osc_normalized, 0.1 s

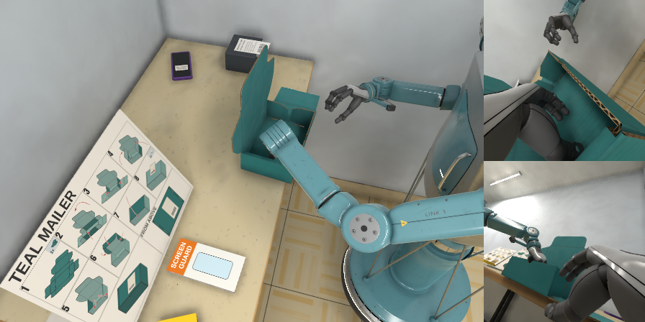R 414 -210 808, 51 74 -44, 50 15 85, 50, tips 15 14 124, 22 79 126, 4 79 125. L 573 -13 799, 25 -6 -97, 11 99 -3, 51, tips 15 -14 124, 21 -79 125, 4 -80 125. Base. Camera 491 672 1630, 15 -60 -79, -97 -25 0

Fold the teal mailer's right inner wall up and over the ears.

[0.027, -0.084, -0.128, -0.056, -0.074, -0.057, -0.05, 0.000, 0.000, 0.000, 0.000, 0.000, 0.000, 0.000, 0.000, 0.000, 0.001, -0.002, -0.005, 0.000, 0.000, 0.000, -0.05, 0.000, 0.000, 0.000, 0.000, 0.000, 0.000, 0.000, 0.000, 0.000, 0.000, 0.000, 0.000]
